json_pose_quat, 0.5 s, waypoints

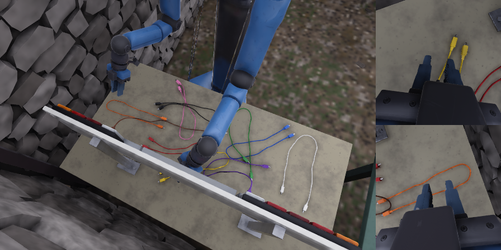R 530 -219 155, 53 0 -85, 0 -100 0, 26. L 667 229 80, 57 -23 -79, -40 -92 -2, 26. Base. Camera 743 393 1042, -27 -26 -93, -59 81 -5
{"right": {"position": [0.530, -0.219, 0.155], "rotation": [0.001, -0.962, 0.000, -0.275], "gripper": 0.026}, "left": {"position": [0.667, 0.229, 0.080], "rotation": [0.055, 0.925, -0.196, 0.320], "gripper": 0.026}, "base": [0.000, 0.000, 0.000]}

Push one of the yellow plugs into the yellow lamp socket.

{"left": {"position": [0.704, 0.180, 0.032], "rotation": [0.088, 0.914, -0.264, 0.297]}, "base": [0.000, 0.000, -0.001]}
